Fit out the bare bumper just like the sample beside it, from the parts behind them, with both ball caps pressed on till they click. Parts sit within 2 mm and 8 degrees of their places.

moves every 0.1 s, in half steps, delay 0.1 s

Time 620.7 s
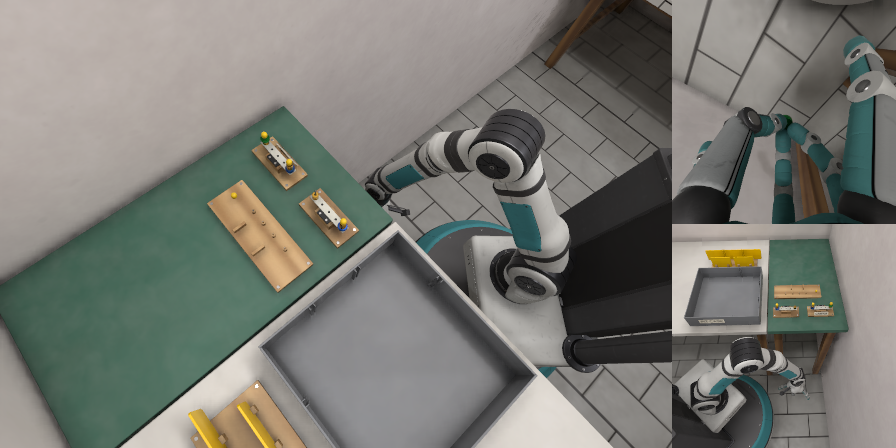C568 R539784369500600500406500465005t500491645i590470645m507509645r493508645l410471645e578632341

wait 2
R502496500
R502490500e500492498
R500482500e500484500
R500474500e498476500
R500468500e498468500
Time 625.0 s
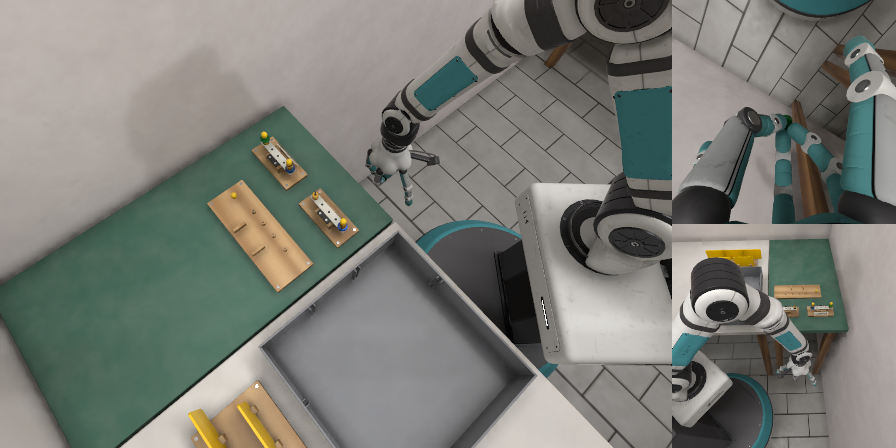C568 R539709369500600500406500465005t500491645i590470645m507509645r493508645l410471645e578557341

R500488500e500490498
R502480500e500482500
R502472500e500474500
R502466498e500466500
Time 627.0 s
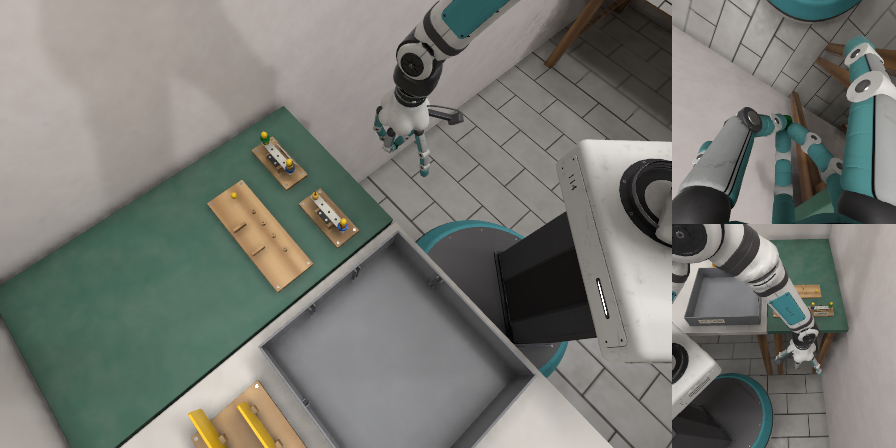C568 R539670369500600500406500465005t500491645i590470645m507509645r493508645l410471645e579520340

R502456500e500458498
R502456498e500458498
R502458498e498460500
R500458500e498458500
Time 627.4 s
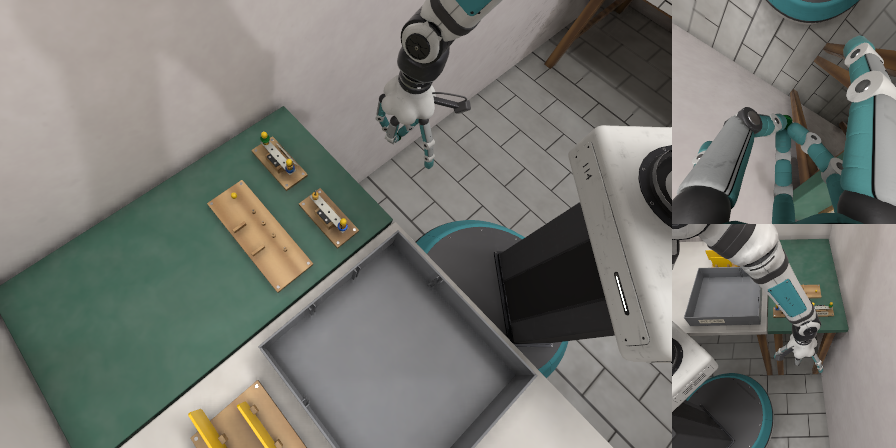C568 R539662369500600500406500465005t500491645i590470645m507509645r493508645l410471645e579511340

R500456500e500458500
R502456500e500458498
R502458500e500458500
R502456500e500458500
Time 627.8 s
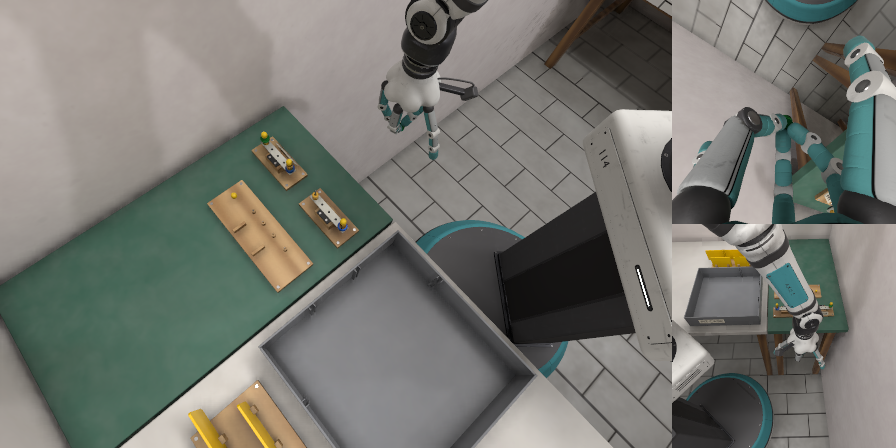C568 R539652369500600500406500465005t500491645i590470645m507509645r493508645l410471645e579502340

R502456500e500456498
R502456500e500458500
R502458500e500458500
R502458500e500458500
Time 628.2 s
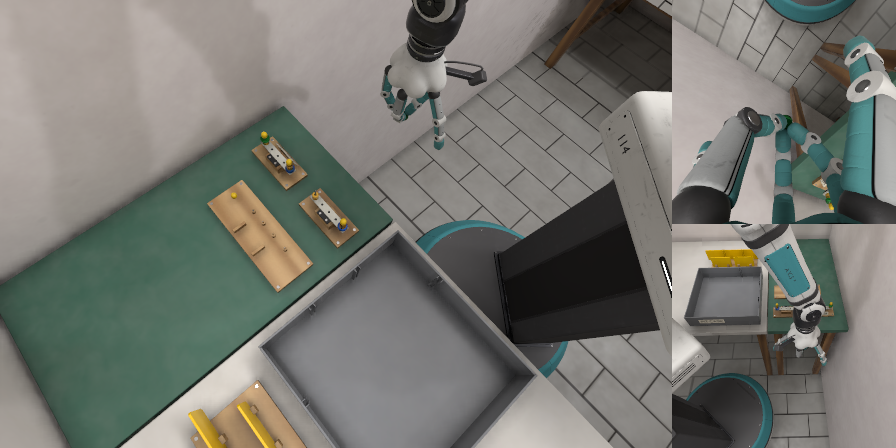C568 R539643369500600500406500465005t500491645i590470645m507509645r493508645l410471645e579493340

R502460498e498460500
R502464498e496462502
R502470500e494468504
R502478500e496476504
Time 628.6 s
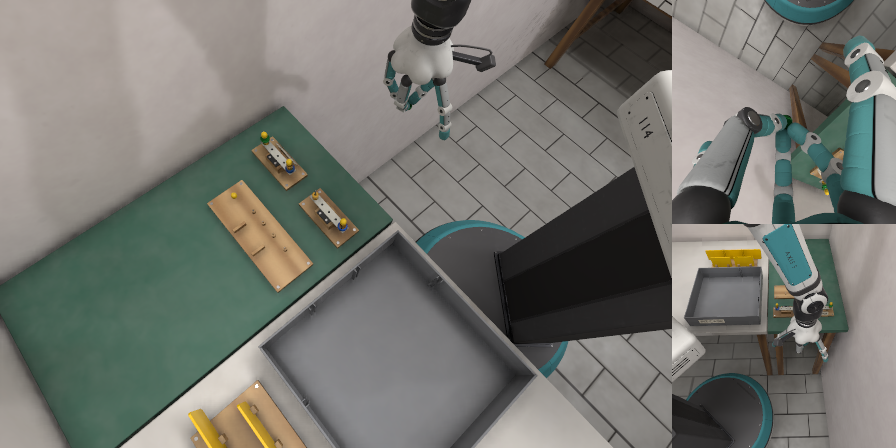C568 R539636369500600500406500465005t500491645i590470645m507509645r493508645l410471645e579485341

R502488500
hold
hold
R496496492502502500500
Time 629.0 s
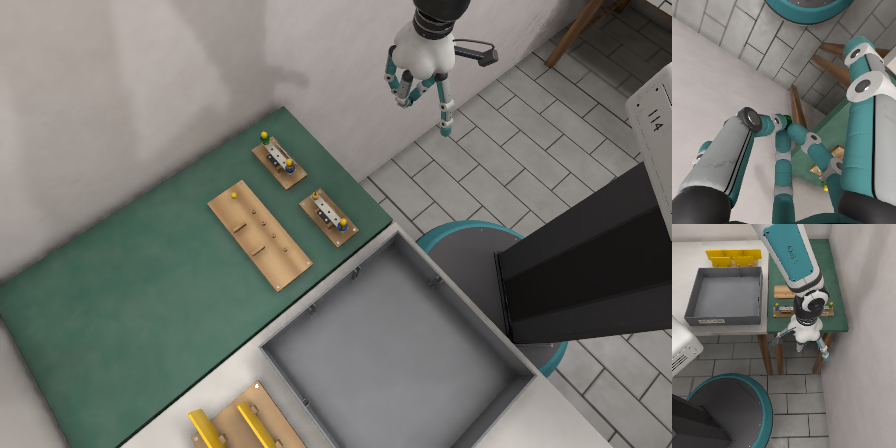C568 R539634369500600500406500465005t500491645i590470645m507509645r493508645l410471645e578482341

R487496484500504500500
R471498471500506500500
R457498459500510500500
R446498448500512500500
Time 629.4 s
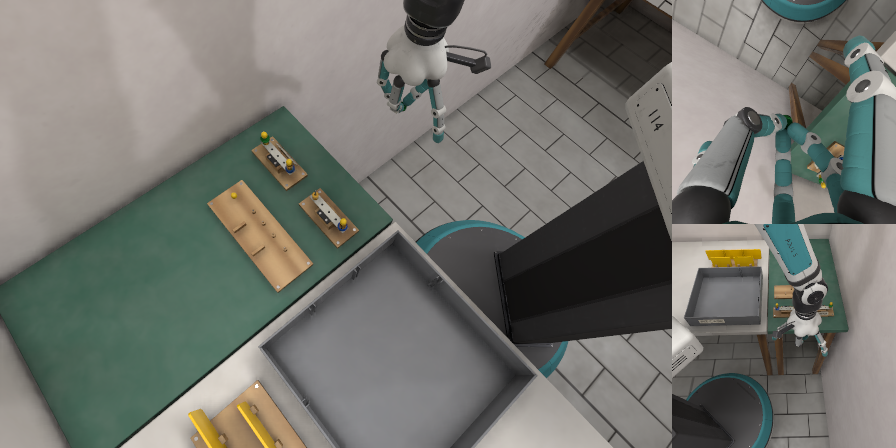C568 R535634366500600500406500467005t500491645i590470645m507509645r493508645l410471645e577482339

R438498440500514502500
R434502436500516502500
R432504434500516500500
R430510434498516500500
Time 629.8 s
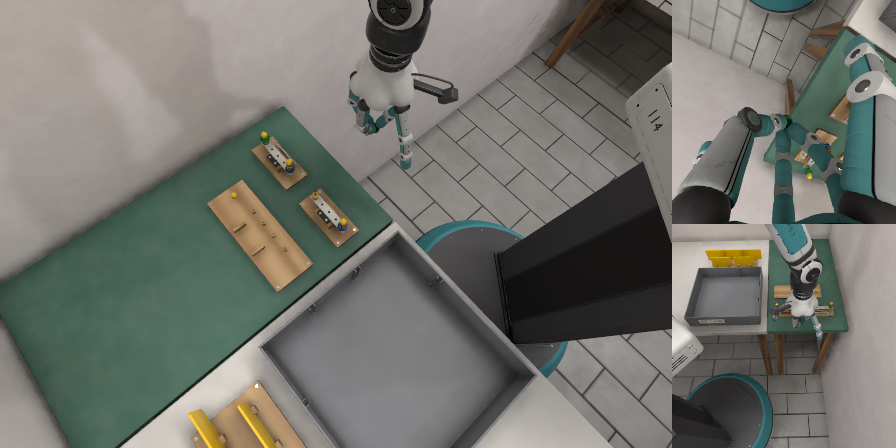C568 R522634354500600501403500477005t500491645i590470645m507509645r493508645l410471645e570484332

R430516434498516502500
R434520436500516502500
R436522438500516502500
R444522446500514502500
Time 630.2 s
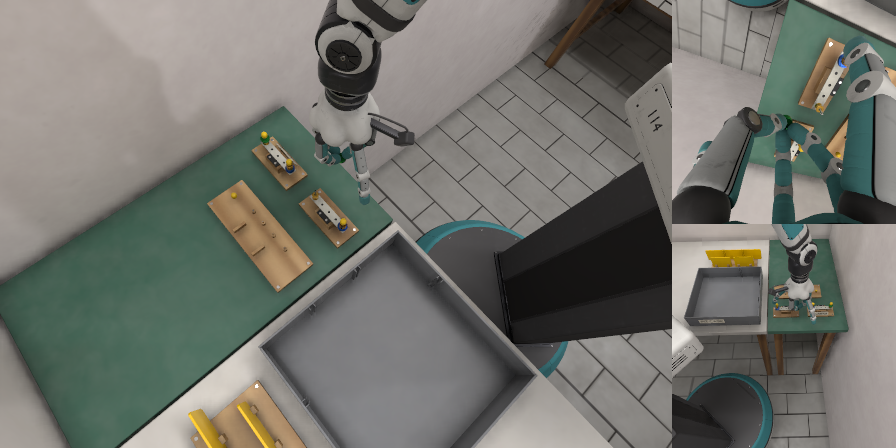C568 R505638338500600501400500491005t500491645i590470645m507509645r493508645l410471645e561490325

R453524456498510500500
R467524469498508500500
R481524481
R492520492500502502500
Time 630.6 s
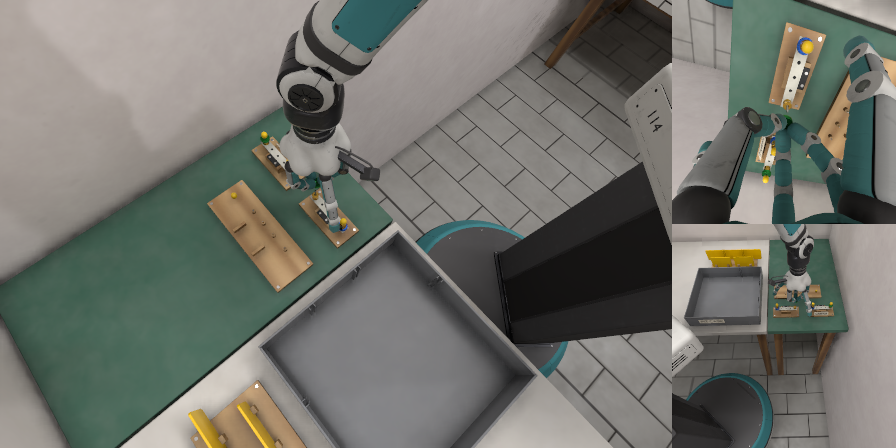C568 R496644329501600500400501498005t500491645i590470645m507509645r493508645l410471645e554497320

R498516498
R502512500
R504508502
R502502502
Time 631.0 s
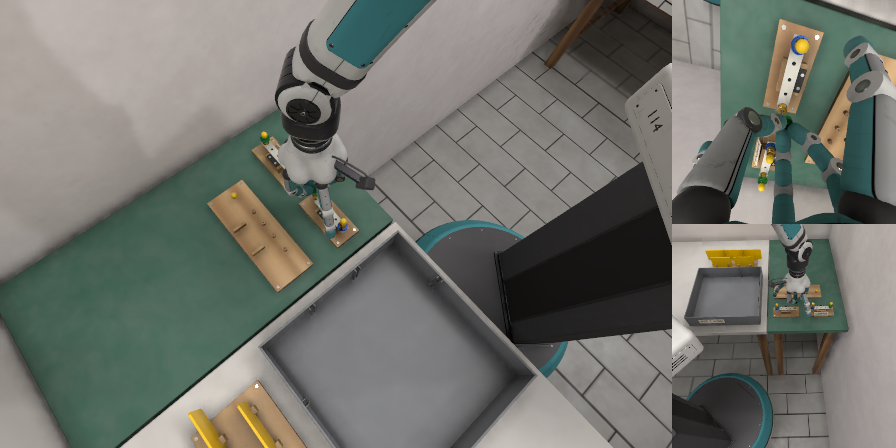C568 R495648329500600500400500498005t500491645i590470645m507509645r493508645l410471645e552500320

hold
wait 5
R504498500
hold
hold
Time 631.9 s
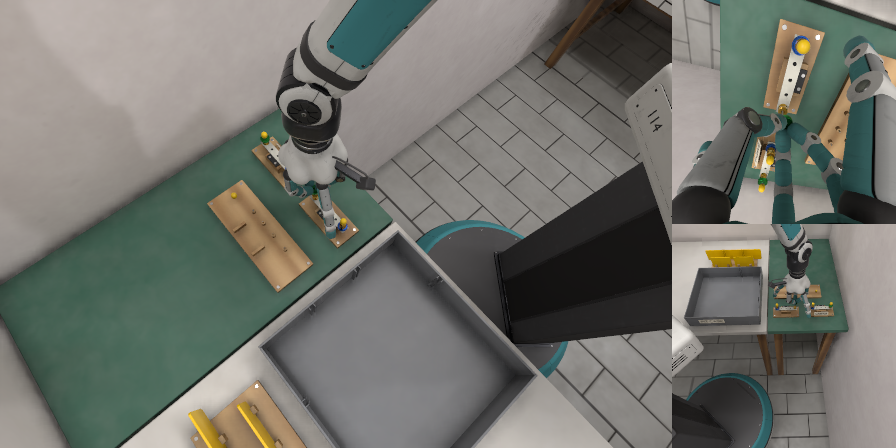C568 R495648329500600500400500498005t500491645i590470645m507509645r493508645l410471645e552501320

R502498502
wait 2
R502500502
R504502504
R504502504
hold
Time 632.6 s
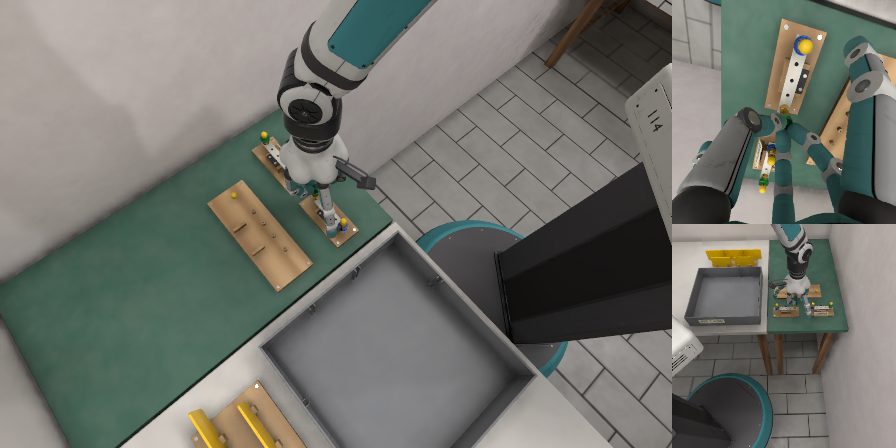C568 R496648329500600500400500499005t500491645i590470645m507509645r493508645l410471645e552501320

R502502502
R502506500
R502510500
R502514500
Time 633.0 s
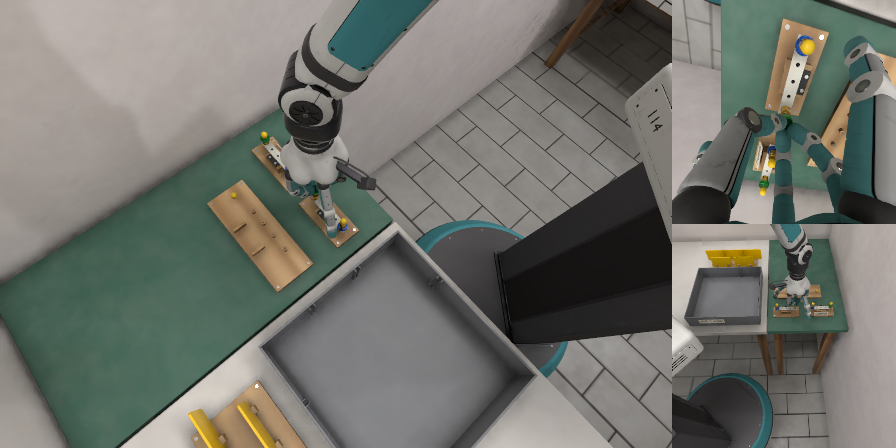C568 R496649329500600500400500499005t500491645i590470645m507509645r493508645l410471645e551501320

R502514502
R502512502
R502506502
hold
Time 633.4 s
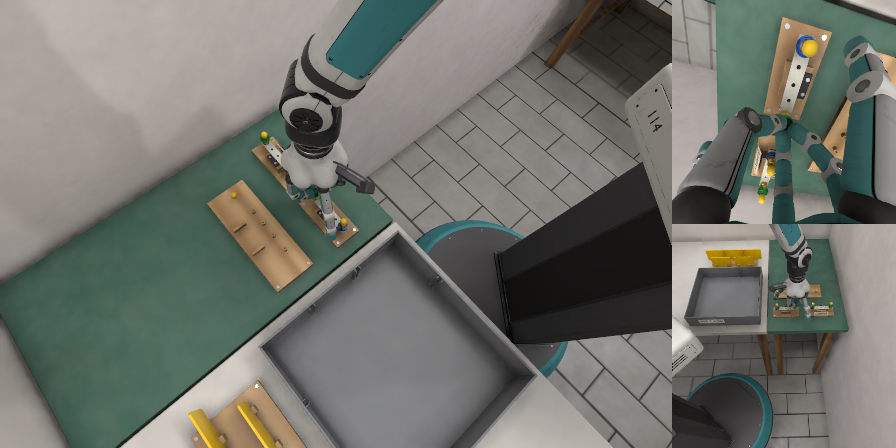C568 R496652329500600500400500498005t500491645i590470645m507509645r493508645l410471645e550504320

hold
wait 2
Rt500505497i501500499m496495497r504496497l499499499
Rt500499499i510497494m499500499r501501499l489496494
Rt500492502i513496492m503505501r497506501l487495492
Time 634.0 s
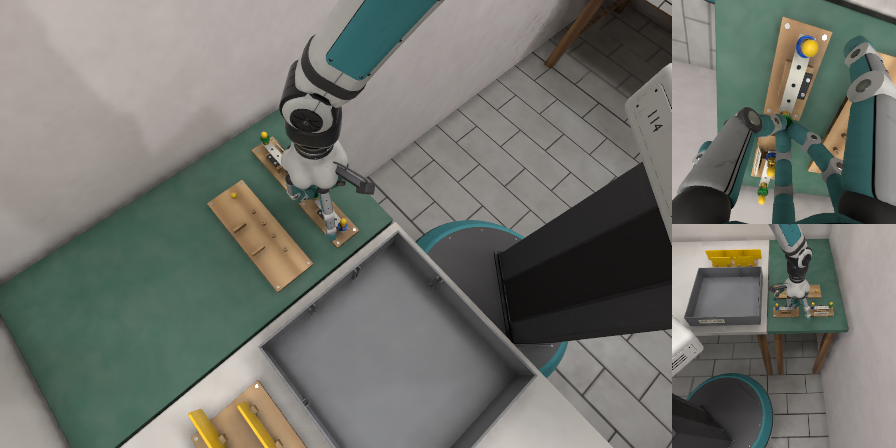C568 R496652329500600500400500498005t500491645i591470644m508509645r493508645l409471645e550504320

R502500500t500490502i517495489m504506501r495507501l484495489
Ri515495489r496506502l488496491
Rl490497492
Rl494498495
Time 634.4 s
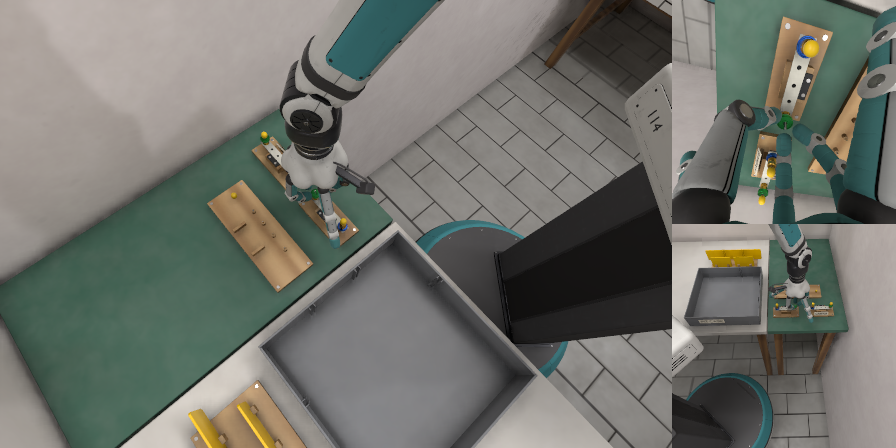C568 R496653329500600500400500499021t500482646i610464632m511515646r489515646l392465633e550504320

hold
R502494502
R502486502
R494476502
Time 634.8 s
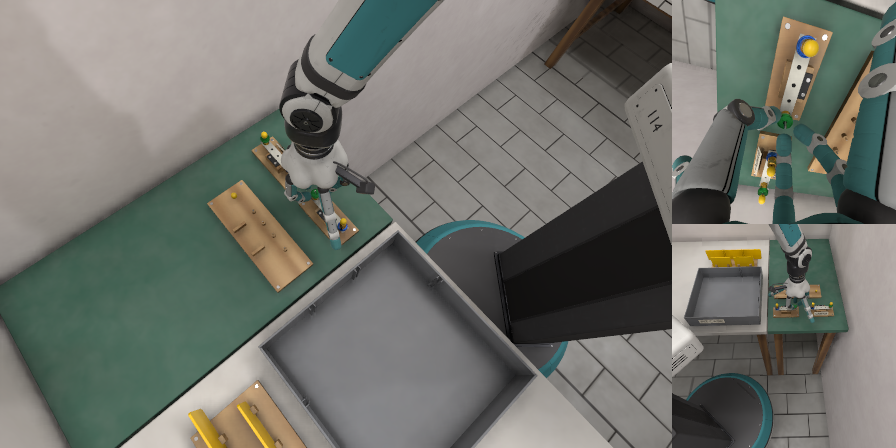C568 R496652329500600500400500498022t500481646i612463630m512515646r489515647l387463629e550504320

R480470501
R458472501500498500500
R436482502500496500500
R420490503500496500500
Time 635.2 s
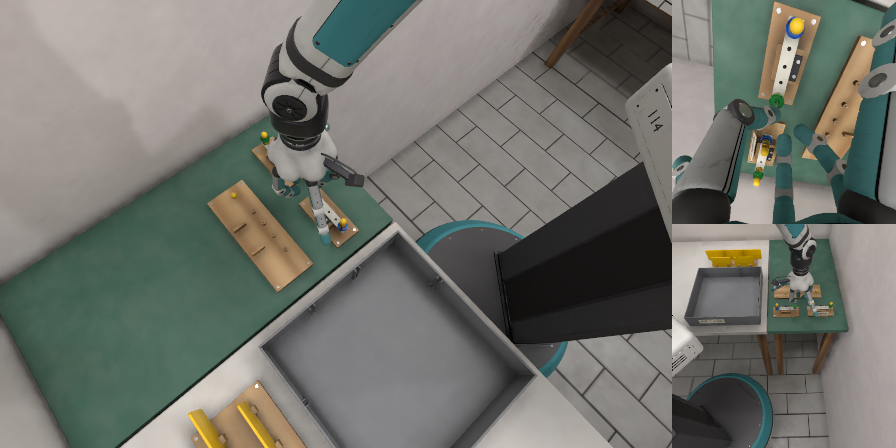C568 R491647329500600500400500498022t500481646i612463630m512515646r489515647l387463629e551502320

R410494505500496500500
R406500505500496500500
R408508505500496502500
R416518505500496502500
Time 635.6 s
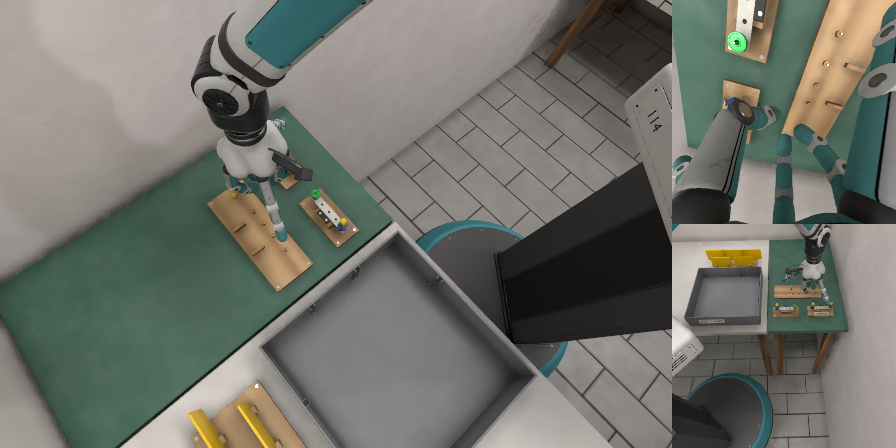C568 R472646330501600500400501495022t500481646i612463630m512515646r489515647l387463629e545513320

R430530504500496502500
R450538502500496502500
R474540501500496502500
R490534502500496502500
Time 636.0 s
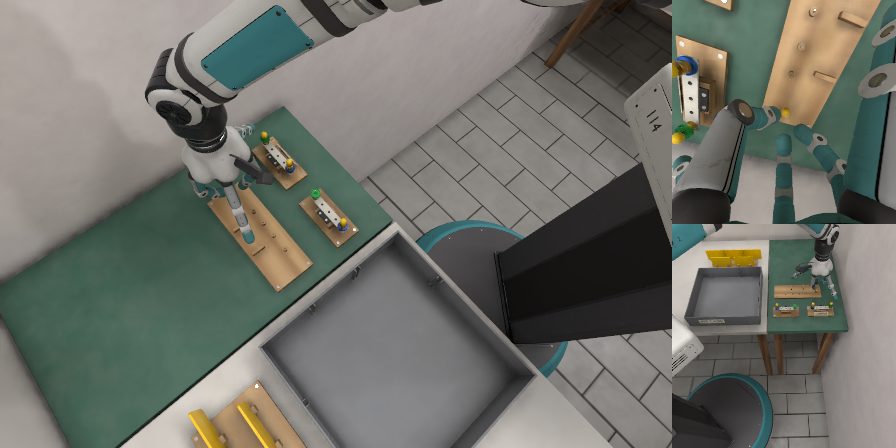C568 R456654331501600500400501492022t500481646i612463630m512515646r489515647l387463629e539530320

R500526500
R502516500
hold
hold
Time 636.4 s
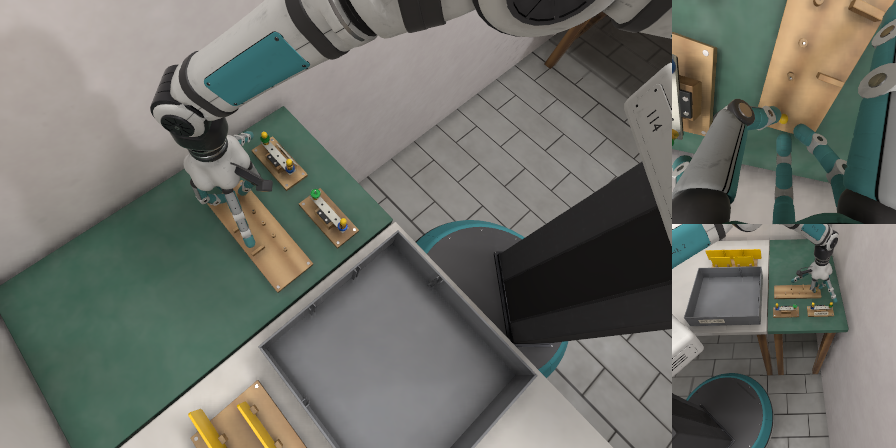C568 R456659331500600500400500490022t500481646i612463630m512515646r489515647l387463629e538537320

hold
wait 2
R502508502
R502516502
R502516502
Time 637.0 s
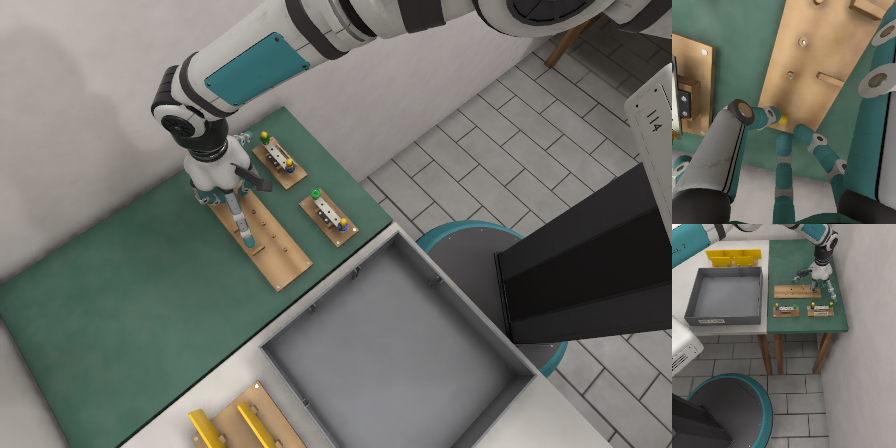C568 R455659331500600500400500490022t500481646i612463630m512515646r489515647l387463629e538537320

R502510502
hold
R502500500
hold
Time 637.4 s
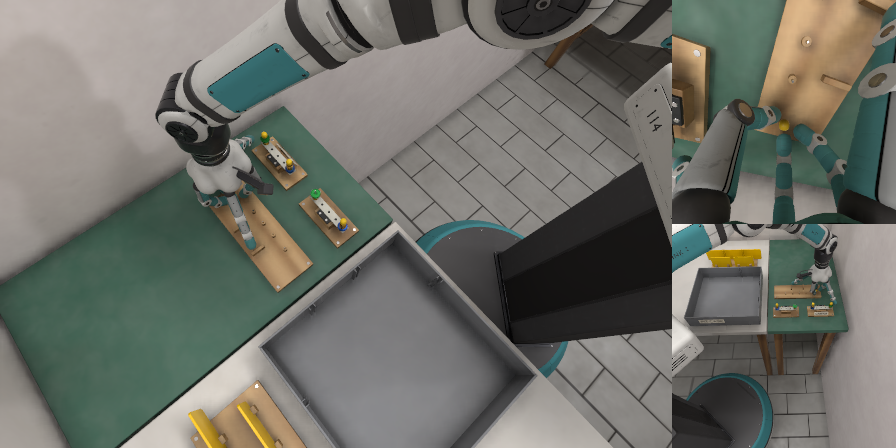C568 R455662331500600500400500490022t500481646i612463630m512515646r489515647l387463629e538540320

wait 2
Rt500503500m498498500r502497500
Rt500505500m497496500r503496500
Rr503496500
Rt500505500m497496500r503495500
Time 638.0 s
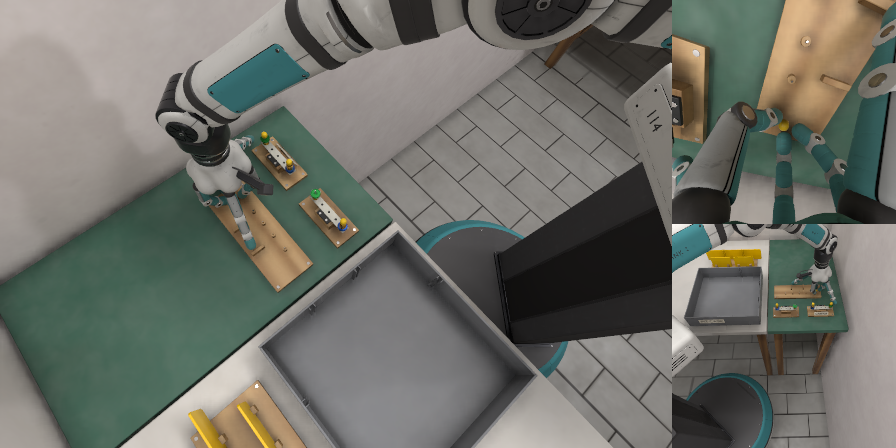C568 R455662331500600500400500490018t500484646i612463630m510514647r490513647l387463629e538540320

Rt500505500m497496500r503495500
Rt500505500m497496500r503495500
Rt500499500m496495500r501499499
Rt500503498m498498498r503497497
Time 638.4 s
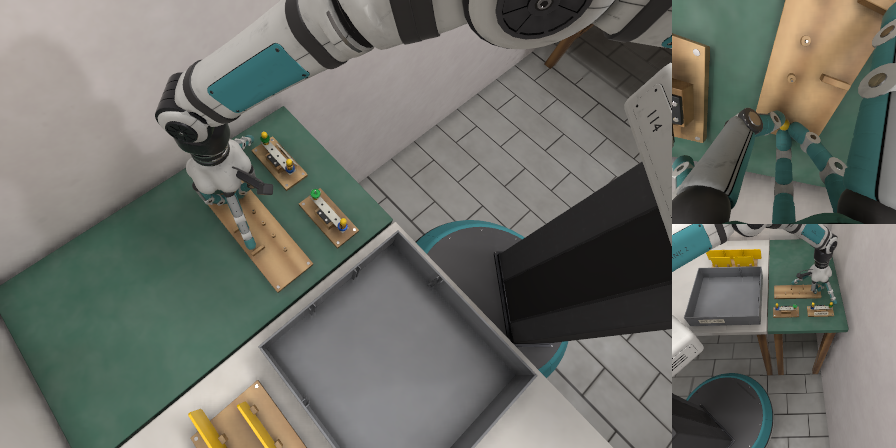C568 R455662331500600500400500490008t500488647i612463630m508510648r493509648l387463629e538540320

Rt500507496i498501502m497496496r504495496l503501503
Rt500509495i494502506r505495496l507502506
Ri493503506m497496497r504495497l507502506
Rt500507497i492503506l506502505
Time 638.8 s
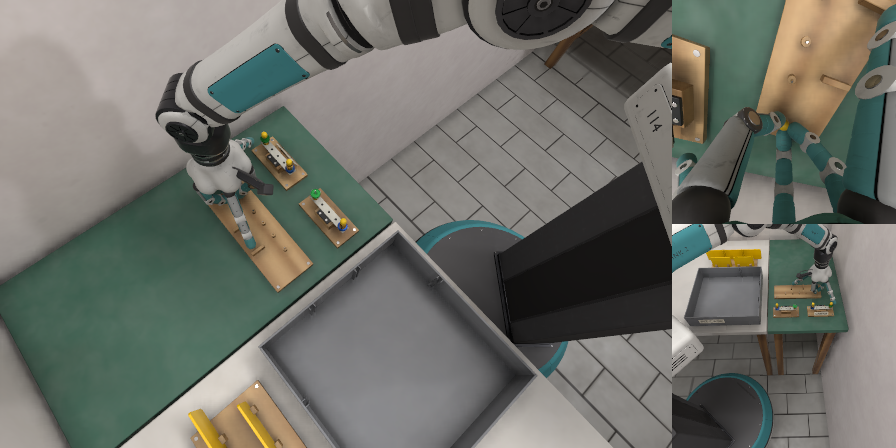C568 R455662331500600500400500490007t500489646i609465633m507509647r494509647l392465633e538540320

R502494500t500506497i494502504l506502505
R502484500l506502505
R502470502
R502458502
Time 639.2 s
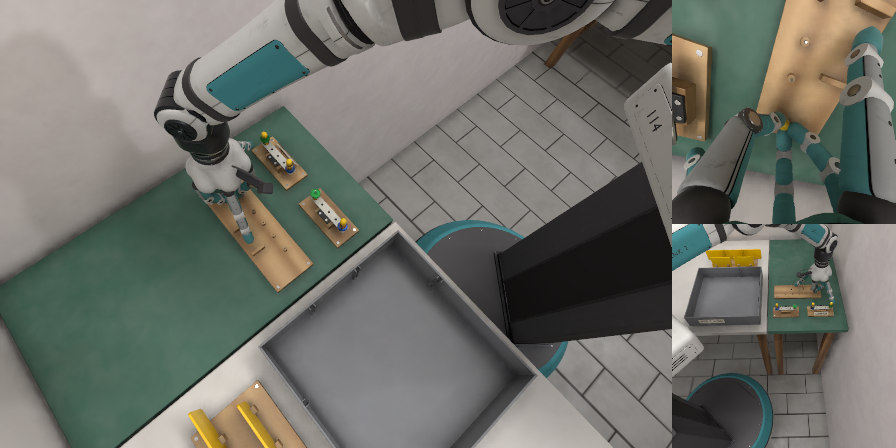C568 R455661331500600500400500490007t500489647i597469642m507509647r493509647l398467638e538539320

R512450500i503499498r504494496
R528448499
R550456498
R576470497
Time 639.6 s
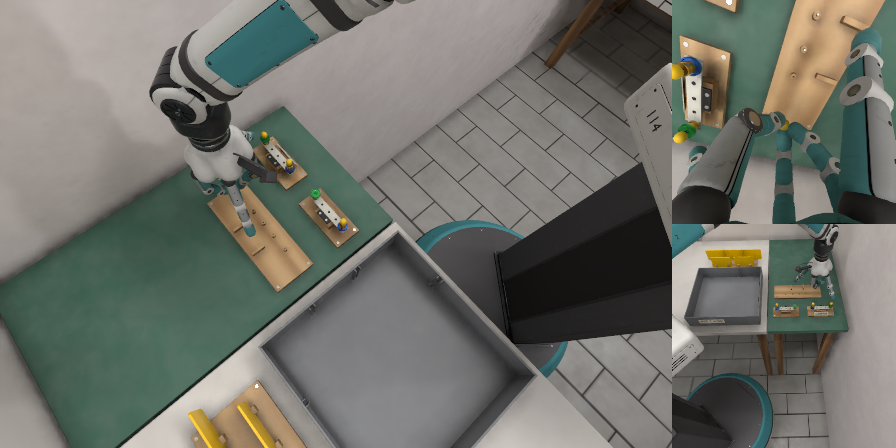C568 R459651331500600500400500490007t500489647i597469642m507509647r494509647l400467640e540528320

R596482495
R606490496
R606498496
R602502498
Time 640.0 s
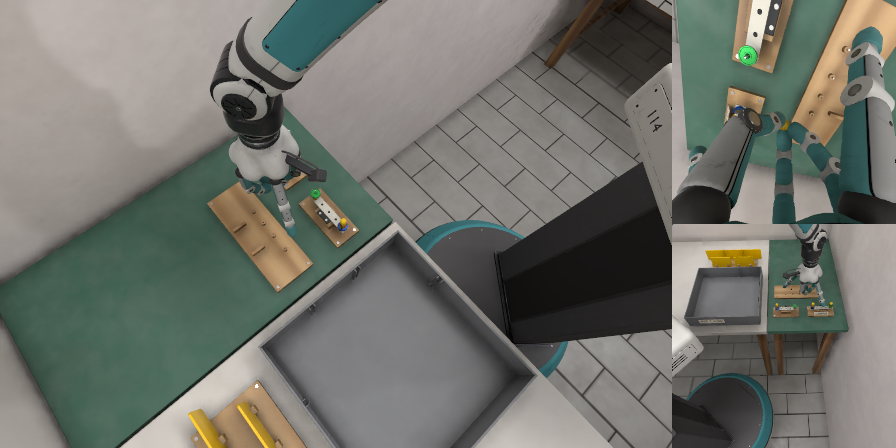C568 R479648330499600500400499490007t500489647i597469642m507509647r494509647l400467640e546511320

R584502497
R562502498
R536502497m496496497r503494497
R516502499
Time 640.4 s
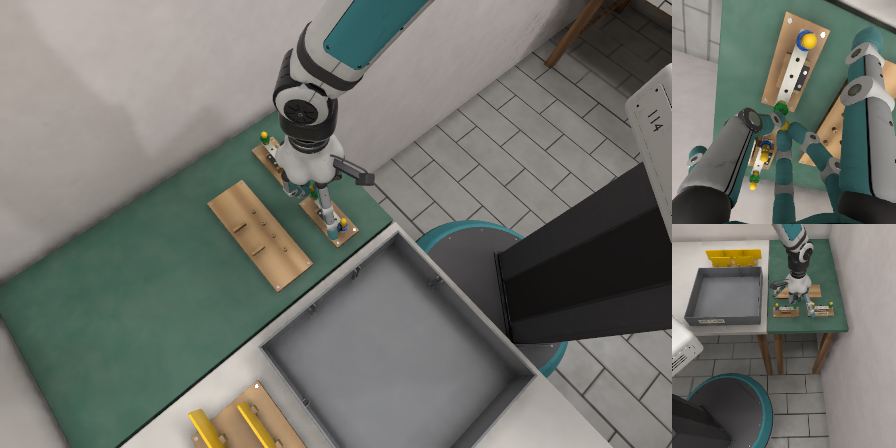C568 R495648329499600500400499490007t500489647i597469642m507509647r494509647l400467640e551501320

hold
R502498502
hold
hold
hold
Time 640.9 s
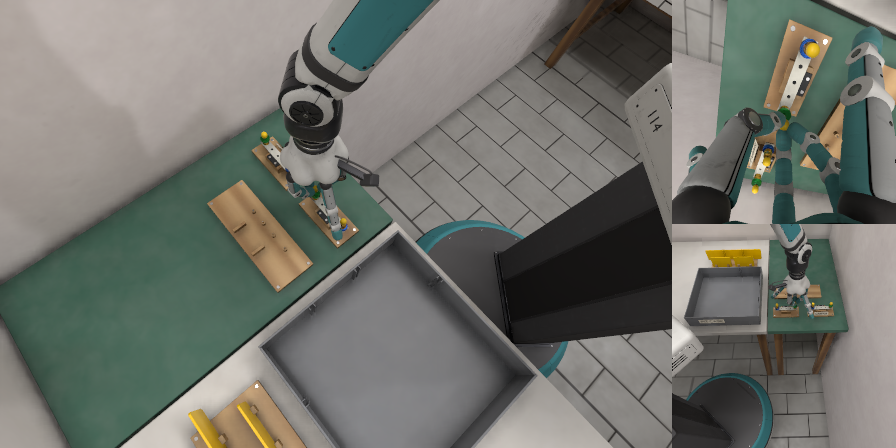C568 R496649329500600500400500490007t500489647i597469642m507509647r493509647l400467640e552501320

hold
R502500500
R502504500
R502506500
R502510500
R502512500
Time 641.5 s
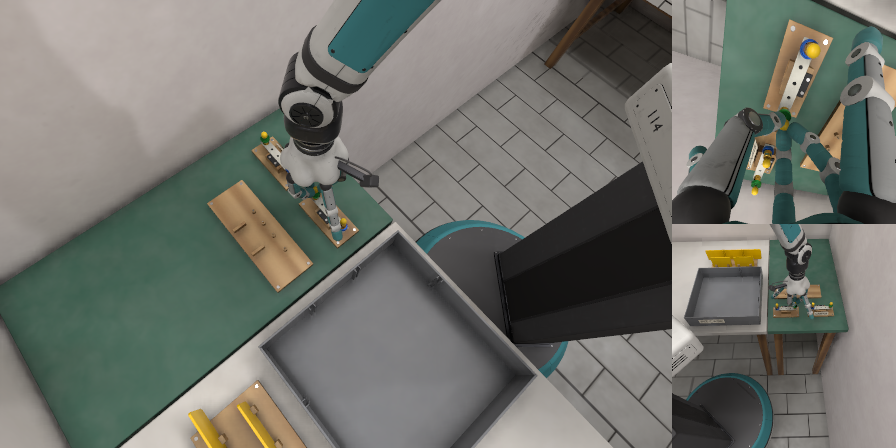C568 R496649329500600500400500490007t500489647i597469642m507509647r493509647l400467640e551502320

R502512502
R502510502
hold
R502506500
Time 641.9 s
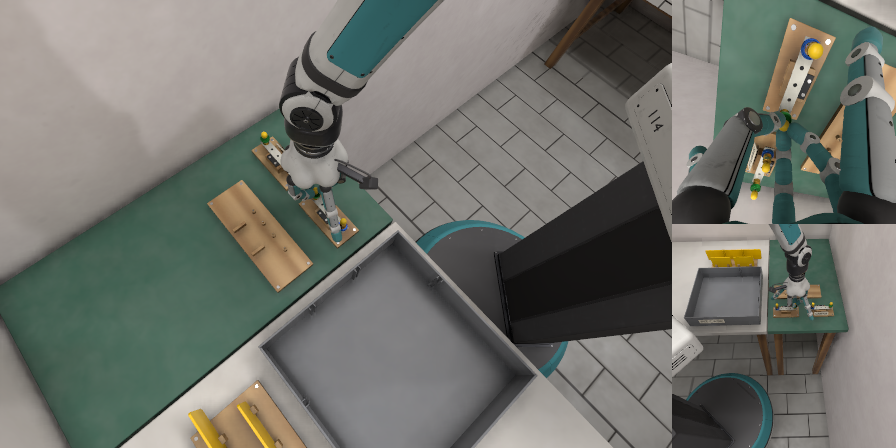C568 R496651329500600500400500490007t500489647i597469642m507509646r493509647l400467640e550503320

R502496500
R502490500
R502492500
hold
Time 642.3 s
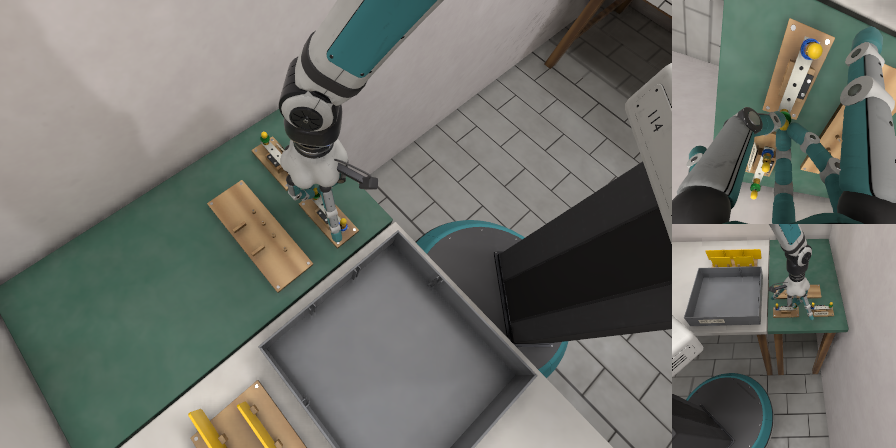C568 R496651329500600500400500490007t500489647i597469642m507509646r493509647l400467640e551503320

hold
Rt500507496m498497498
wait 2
Rt500503498i501499499m499498499r502497498
Rt500499500i501500500m499500500r500499500
Rm500501500r500501500
Rt500499500m501501500r500501500
Rt500499500m501501500r499501500
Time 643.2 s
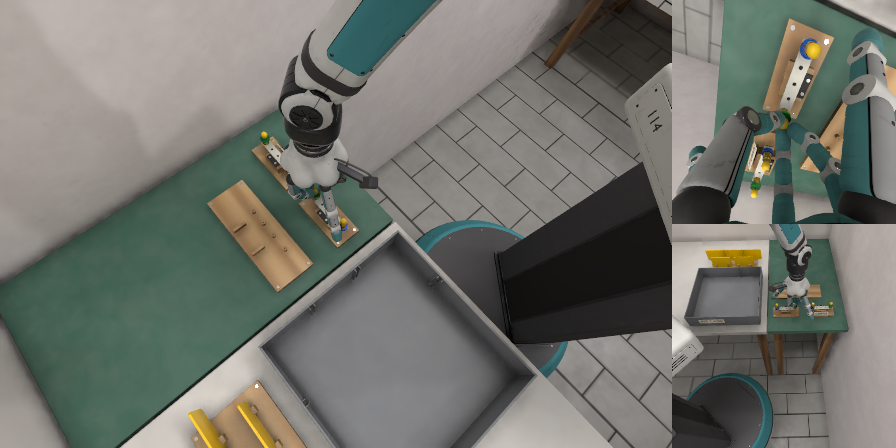C568 R496650329500600500400500490008t500488647i597469642m507510646r492509648l400467640e551502320

Rm501502500r499502500l499500499
R502498502t500495500i504498497m503504500r497505499l496499497
Rt500492500i509497493m505507500r496507499l492498494
Rt500491500i510497492m505507500r495507499l491497493
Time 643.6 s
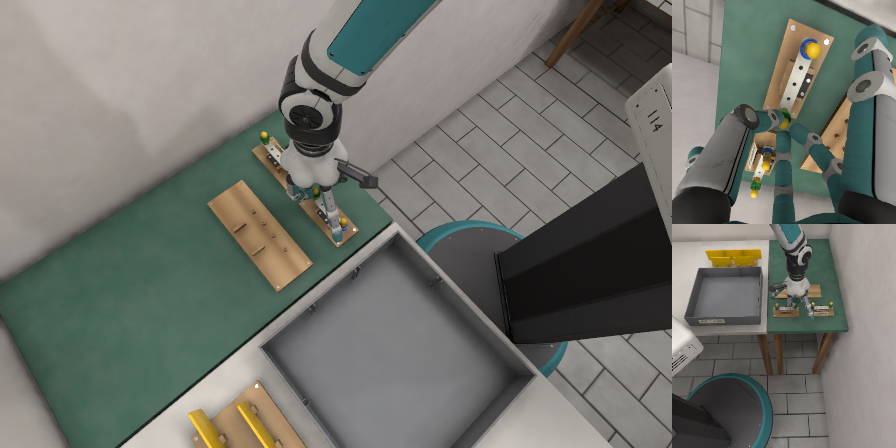C568 R496650329500600500400500490015t500484647i600468640m509512646r490512647l398467638e551502320

R502498500i510497492l493498494
Ri507497494l495498495
Ri505498496
R502494500l496499496
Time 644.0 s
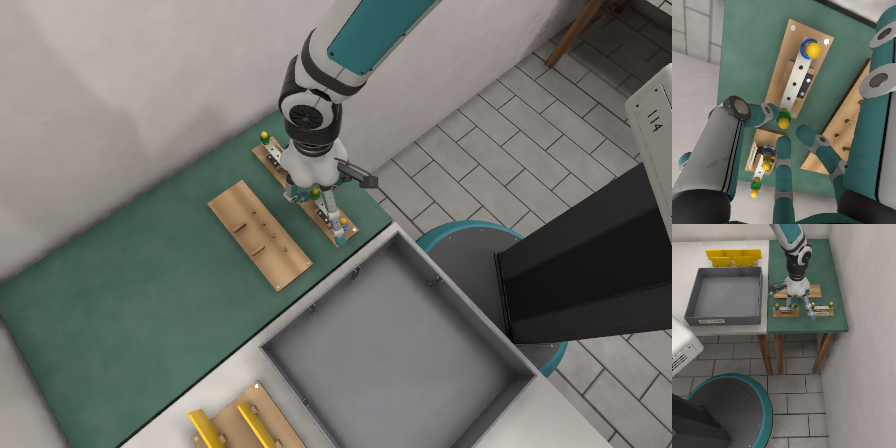C568 R496650329500600500400500490029t500477647i611464631m513518646r486518646l391465633e551502320

R502484500l498499498
R502470502i501500499
R502456506
R502444510l496499496
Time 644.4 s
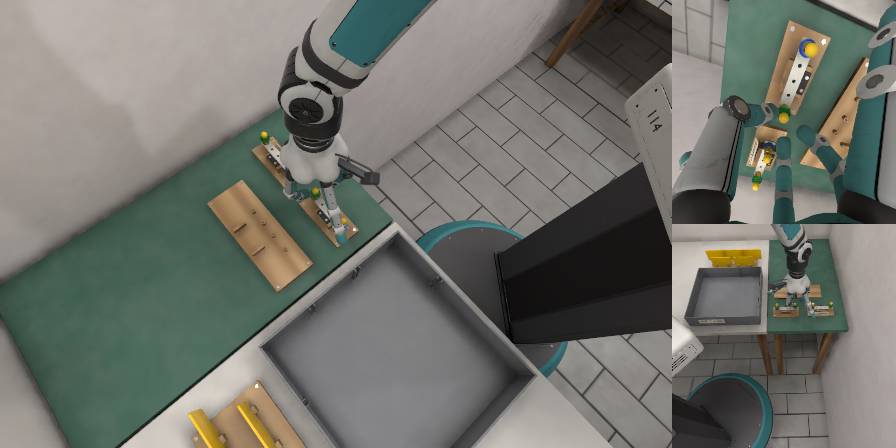C568 R496647329500600500400500490030t500477647i611464631m513518646r486518646l392465634e552500320

R504440514
R503440518i502499498l497499498
R503440520
R503446520l496499496
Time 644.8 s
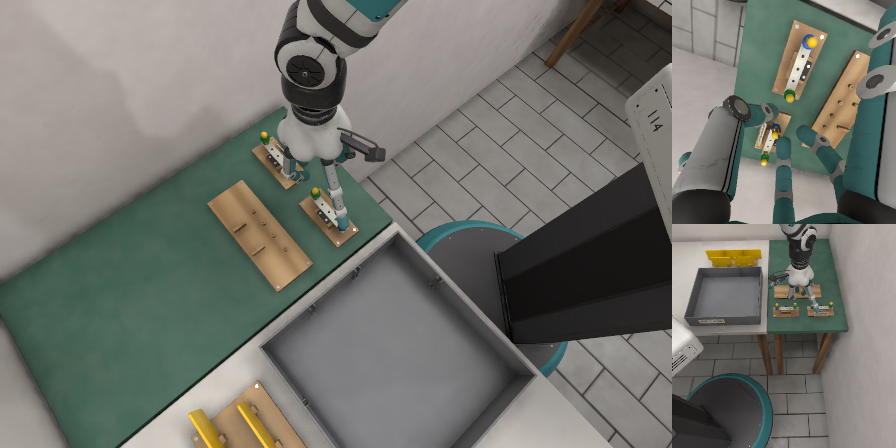C568 R496634332500600500400500490030t500477647i612464630m513518646r486518646l391465633e558492320

R503456518
R502472514
R502486512
hold
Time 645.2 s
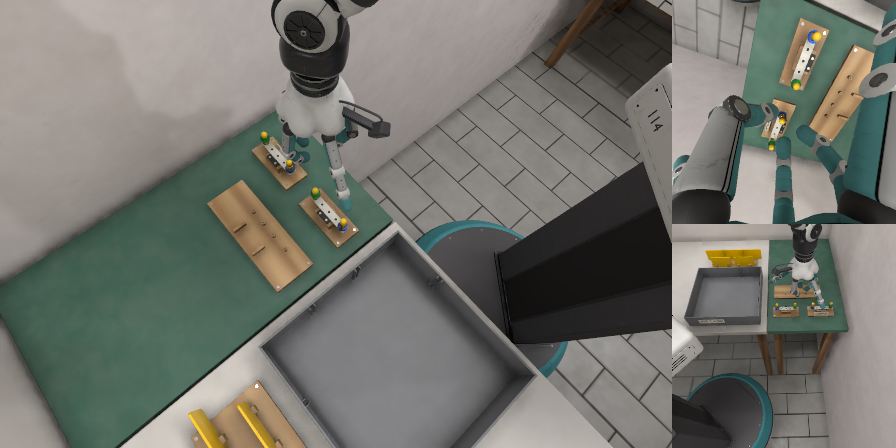C568 R496626335500600500400500490030t500477647i613463629m513518646r486518646l388464629e563487321

R502498504
hold
hold
hold
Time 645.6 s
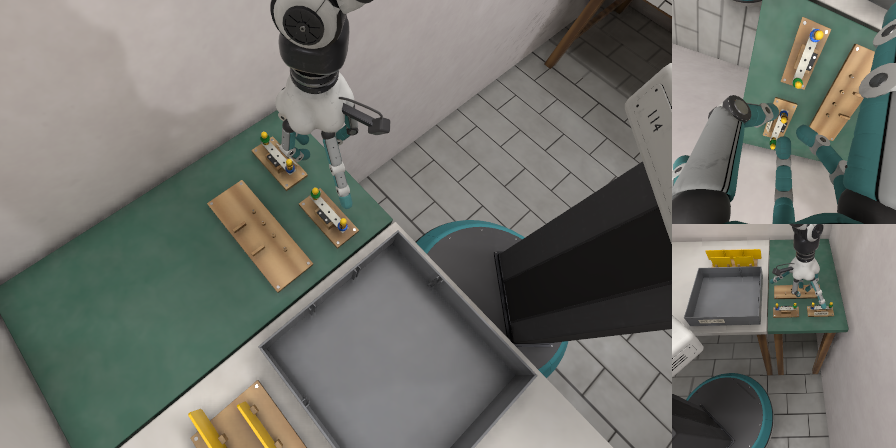C568 R496626336500600500400500490030t500477647i613463629m513518646r486518646l388464629e563487321

hold
hold
hold
hold
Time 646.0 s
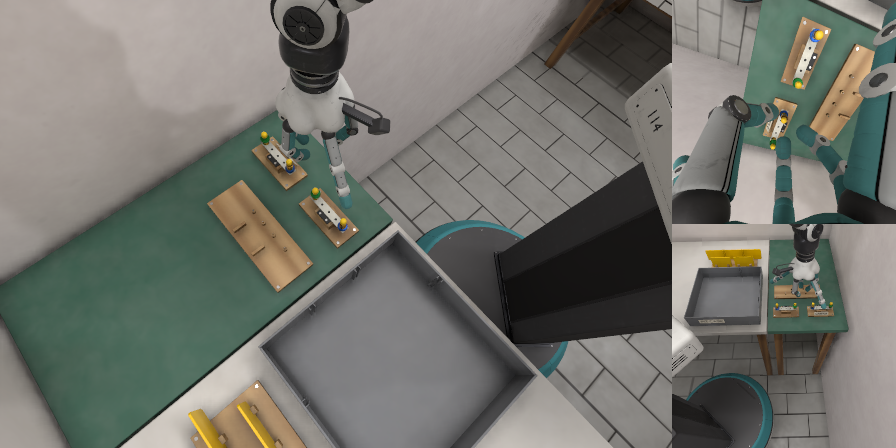C568 R496626336500600500400500490030t500477647i613463629m513518646r486518646l388464629e563487321

done
